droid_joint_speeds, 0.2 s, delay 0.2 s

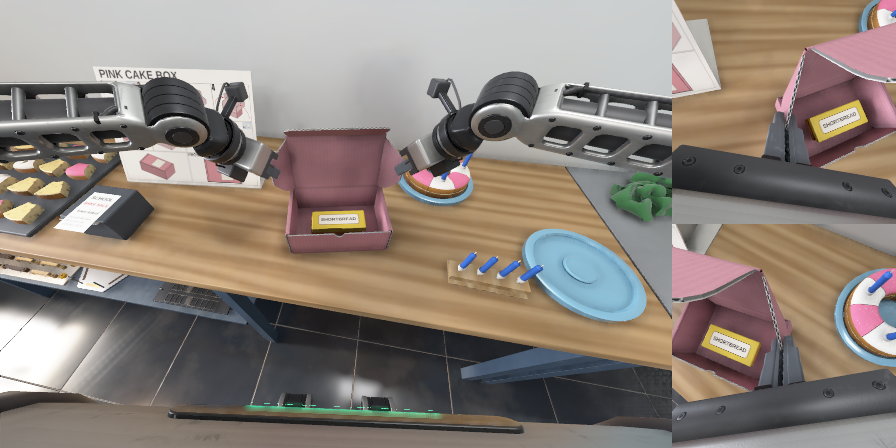R joints 87 50 -91 111 70 -57 31, 509 -126 173, 46 34 -82, 58 -81 0, 2. L joints 96 54 -102 118 66 -55 45, 490 149 172, 51 -27 -82, -46 -89 0, 2. Torso joints 464. Base. Head 2 52. Camera 115 3 480, 62 2 -79, 3 -100 0

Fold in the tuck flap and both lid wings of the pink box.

[0.01, -0.32, -0.02, 0.11, -0.42, -0.52, 1.12, 1.00, 0.01, -0.37, -0.03, 0.05, -0.32, -0.51, 1.05, 1.00, 0.003, 0.000, 0.000, 0.00, 0.00, 0.00]
